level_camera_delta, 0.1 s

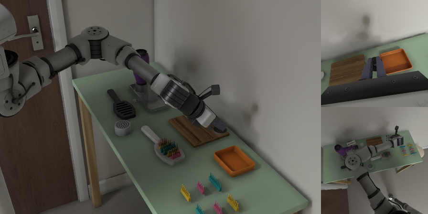R 192 716 1011, 67 68 29, 40 0 -92, 12. Base. Camera 829, 0 54 84, 100 0 0

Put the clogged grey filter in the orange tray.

R528523457501507498496 B500500500
